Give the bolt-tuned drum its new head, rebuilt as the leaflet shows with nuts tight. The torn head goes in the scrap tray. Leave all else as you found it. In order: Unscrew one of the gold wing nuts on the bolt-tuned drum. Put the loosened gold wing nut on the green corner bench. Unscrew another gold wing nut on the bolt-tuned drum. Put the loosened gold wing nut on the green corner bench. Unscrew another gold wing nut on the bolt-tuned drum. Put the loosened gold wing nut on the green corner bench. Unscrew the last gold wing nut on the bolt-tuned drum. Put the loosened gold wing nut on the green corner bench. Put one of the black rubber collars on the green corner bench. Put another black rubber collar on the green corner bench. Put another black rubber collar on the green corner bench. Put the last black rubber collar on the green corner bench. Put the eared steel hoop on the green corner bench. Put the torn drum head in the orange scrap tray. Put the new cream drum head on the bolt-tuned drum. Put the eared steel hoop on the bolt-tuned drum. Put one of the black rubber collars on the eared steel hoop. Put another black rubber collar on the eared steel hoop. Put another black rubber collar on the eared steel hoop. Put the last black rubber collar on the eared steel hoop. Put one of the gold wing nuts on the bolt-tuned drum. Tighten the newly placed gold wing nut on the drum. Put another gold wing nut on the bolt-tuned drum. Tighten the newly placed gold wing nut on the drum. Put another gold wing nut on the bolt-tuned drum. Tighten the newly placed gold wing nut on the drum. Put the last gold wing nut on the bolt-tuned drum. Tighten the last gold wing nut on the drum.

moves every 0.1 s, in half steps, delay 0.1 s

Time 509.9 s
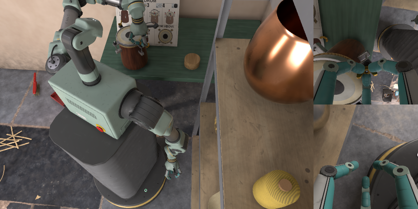C558 R512876342503591458405515527036t500474646i522513647m478513647e517754352 L470712483500600500552500415010t500514631i509494631m486494632e401640489

L498494494500530500500
L498494494500554500500
L498494494500554500500
hold
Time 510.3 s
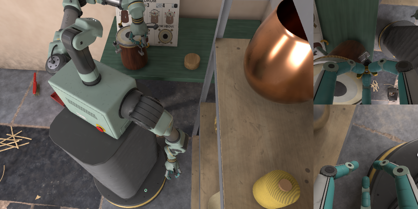C558 R512876342503591458405515527036t500474646i522513647m478513647e517754352 L470712483500600500536500407010t500515631i508494630m486494632e401640489

hold
L496496495
hold
L496496495500506500500
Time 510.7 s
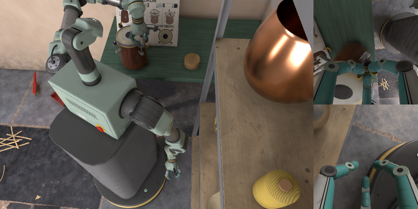C558 R512876342503591458405515527036t500474646i522513647m478513647e517754352 L471712483500600500528500404010t500515631i508494630m485495632e401640489

L496496495500530500500
L495496493500554500500
L495496493500550500500
hold
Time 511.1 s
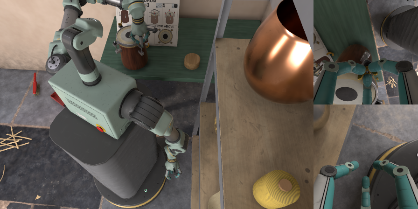C558 R512876342503591458405515527036t500474646i522513647m478513647e517754352 L471712483500600501506501400010t500515631i507494629m484495632e402639489

Lt500494495m517506489
hold
L494496496498502501500
hold
hold
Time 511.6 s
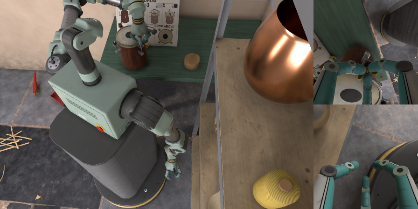C558 R512876342503591458405515527036t500474646i522513647m478513647e517754352 L471712483500600500503500400010t500515631i507495629m484496632e402639489

hold
L494496496500530500500
L494496496500554500500
L493496494500554500500
hold
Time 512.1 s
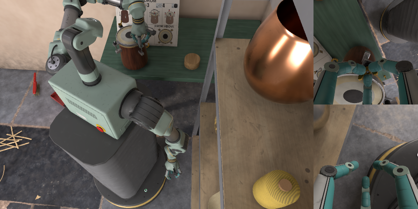C558 R512876342503591458405515527036t500474646i522513647m478513647e517754352 L471712482500600500484500401010t500515631i506495629m484496632e402638488

hold
L493496498
hold
Lm517506488
Lt500499498i500501498m511503493
L493494498t500507500i511495502m499496497
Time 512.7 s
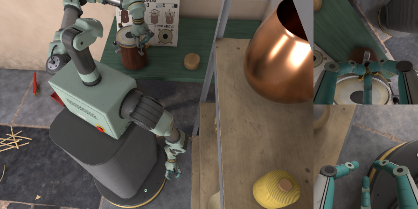C558 R512876342503591458405515527036t500474646i522513647m478513647e517754352 L471712482500600501477501403011t500515631i506495628m484496633e402638488

Lt500514501i519490504m490491500
Lt500515502i518490505m489490500
Lt500513502m491491502
Lt500508501m497495501
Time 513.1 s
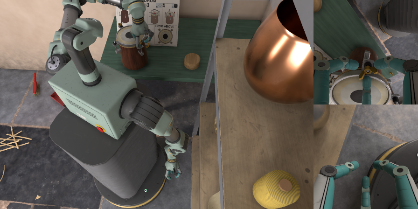C558 R512876342503591458405515527036t500474646i522513647m478513647e517754352 L470712482500600500477500403042t500530633i524486632m474487632e402638488

L497500499t500501500m500498500
Lt500498500
L499498498t500497500
Lt500498500
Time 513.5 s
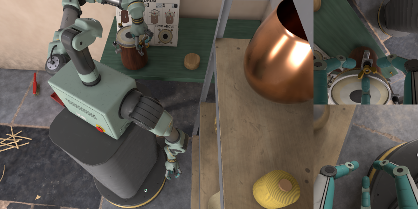C558 R512876342503591458405515527036t500474646i522513647m478513647e517754352 L470712482500600500477500403044t500531633i526485633m474485632e402638488

hold
L497492499
L497472499
L493452498500496500500
L460448502500476500500
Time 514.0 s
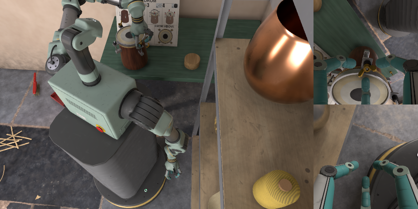C558 R512876342503591458405515527036t500474646i522513647m478513647e517754352 L470708482500600500477500403044t500530633i526485633m474485632e401636488

L423458505500454500500
L386478510500434500500
L372490511500426500500
L367498510500422500500
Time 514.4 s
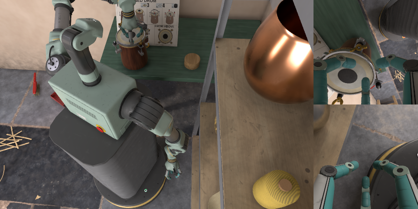C558 R512876342503591458405515527036t500474646i522513647m478513647e517754352 L454703484500600500510500400044t500530633i526485633m474485632e384634487

L369500510500422500500
L369502510500422500500
L371508509498424501500
L374522510498424501500e382538463
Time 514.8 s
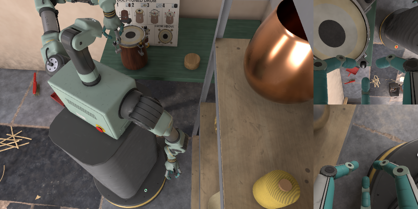C558 R512876342503591458405515527036t500474646i522513647m478513647e517754352 L431704486501600500554500416044t500530633i526485633m474485632e361639483

L380540510499424503500
L392562508501422502500
L406580505501422502500
L425598504501424502500
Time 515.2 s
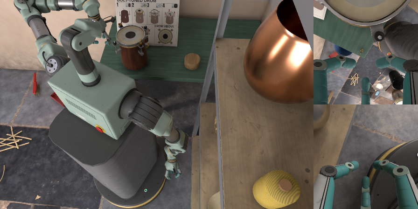C558 R512876342503591458405515527036t500474646i522513647m478513647e518754352 L411714488501600500587499450044t500530633i526485633m474485632e342649476

L443610502501424502500
L462620501501424502500
L477624500500424500500
L489624498500424500500
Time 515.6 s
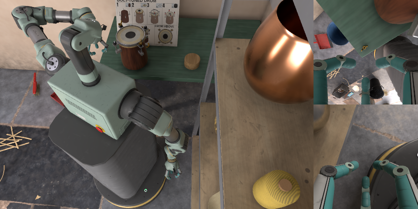C558 R512876342503591458405515527036t500474646i522513647m478513647e518754352 L403735488500600500600500494044t500530633i526485633m474485632e336661474

L495622498502426499500e519540517
L499610498502432499500
L501594497502442499500
L501572497502456499500
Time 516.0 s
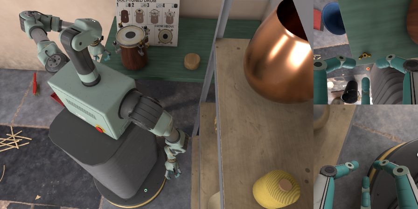C558 R512876342503591458405515527036t500474646i522513647m478513647e518754352 L402755489500600500594500535044t500530633i526485633m474485632e339667476

L500552496502472499500
L501530497
L499512498500494500500
L501500497
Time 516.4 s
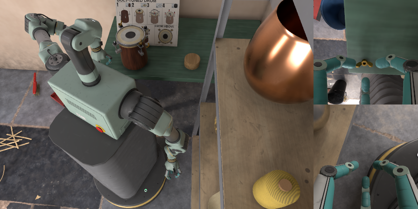C558 R512876342503591458405515527036t500474646i522513647m478513647e518754352 L403763488500600500589500546044t500530633i526485633m474485632e341671478

L501496497500500500500
hold
hold
L499496498
L497504497500498500500t500490500i493504500m507504500
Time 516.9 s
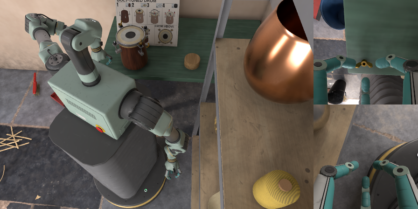C558 R512876342503591458405515527036t500474646i522513647m478513647e518754352 L403762488500600500589500546044t500530633i526485633m474485632e341671478

L492516495500492500500t500486500i490506500m510506500
L491528493500490500500i490506500m510506500
L493534494i493504500m507505500
L499528496t500501498i497502498m502502498
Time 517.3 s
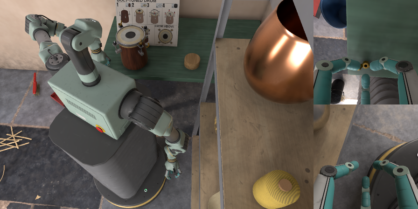C558 R512876342503591458405515527036t500474646i522513647m478513647e518754352 L401767488500600500586500550020t500517633i516491633m484491633e341673478

Lt500501500i497502500m502501500
L501502497t500498500i497502500m504502500
hold
Lt500500499i499500500m501500500
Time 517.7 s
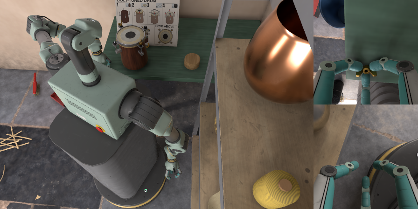C558 R512876342503591458405515527036t500474646i522513647m478513647e518754352 L401769488500600500586500550015t500516633i513493633m487492633e342674478

Lt500499499i497501498m502501498
L499494498t500497498i494503496m505503496
L499488498t500497498i494503496m505503496
L501478497t500496498i494503497m506503497
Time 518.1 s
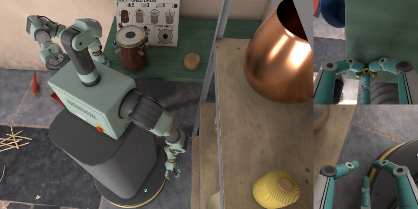C558 R512876342503591458405515527036t500474646i522513647m478513647e518754352 L401769488500600500586500550011t500515632i510495631m487493632e342674478

L501472497m506503497
L501472497i496502498
hold
hold
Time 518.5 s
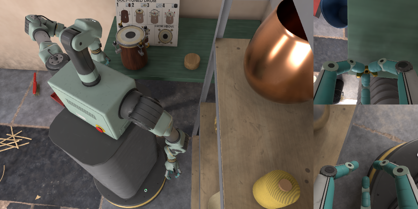C558 R512876342503591458405515527036t500474646i522513647m478513647e518754352 L401765488500600500586500550011t500515631i510495631m488493632e340672477

hold
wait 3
L503496497
hold
hold
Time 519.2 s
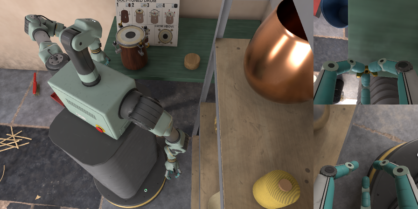C558 R512876342503591458405515527036t500474646i522513647m478513647e518754352 L401764488500600500586500550011t500515631i510495631m488493632e340672477

hold
L499474498500474500500t500496498i495502497m507504496
L502448499500444500500t500494497i492503495m509506494
L502418499500410500500m509506493e483476487
L506404498501392502500
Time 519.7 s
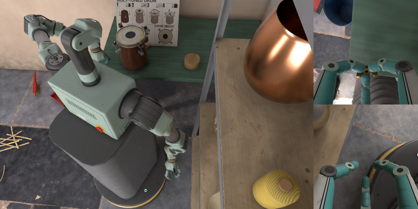C558 R512876342503591458405515527036t500474646i522513647m478513647e518754352 L402760488500600500575500566010t500514631i510495631m488493632e338670476

L509394497500380500500t500495497i493502496m508505494
L514392497500376500500i494502496
L518392498500374500500t500496498
L523394498498376501500i495502497m507505495
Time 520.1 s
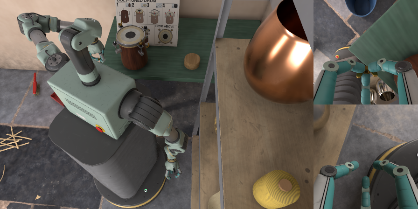C558 R512876342503591458405515527036t500474646i522513647m478513647e517754352 L403742488500600500513500599010t500514631i509495631m488493632e336666474

L531396497498376501500e523468515
L539400496498376501500e531462521
L552406496499374503500
L564414495498374501500m507504495
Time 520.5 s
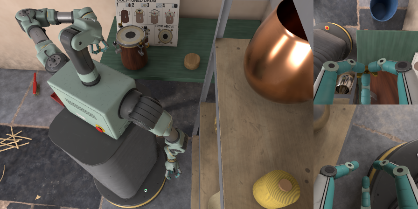C558 R512876342503591458405515527036t500474646i522513647m478513647e517754352 L409724488500600500442500581010t500514632i509495631m488493632e340660477

L575422496500376500500i495501497
L581432496500376500500t500497498
L581442496500384500500
L577452495500394500500
